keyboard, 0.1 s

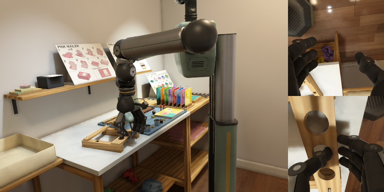R -114 501 1261, 1 100 1, 91 0 -41, 8, tips 0 -15 145, 23 11 147, 0 11 146, -23 12 146. L -72 324 851, 0 100 0, -71 0 -70, 66, tips 0 43 145, 23 -41 147, 0 -41 147, -23 -41 147. Base. Camera 560, -1 21 98, 100 6 0

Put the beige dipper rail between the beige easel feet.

R> d1 f1 w1 z9 thumb 0 -4 0 index 0 4 0 middle 0 4 0 ring 0 4 0
